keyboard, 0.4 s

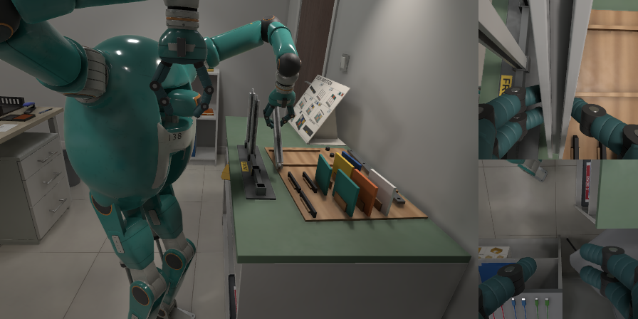R -104 147 580, 0 100 -1, 99 0 11, 39, tips 0 -29 146, 12 28 147, -12 28 147. L 157 293 1027, 0 91 42, 100 -4 9, 17, tips 0 17 144, 12 -17 146, -12 -17 146. Base. Camera 482, 3 40 92, 100 -6 0

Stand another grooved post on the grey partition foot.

L> a30 r12 s34 i16 j2 x15
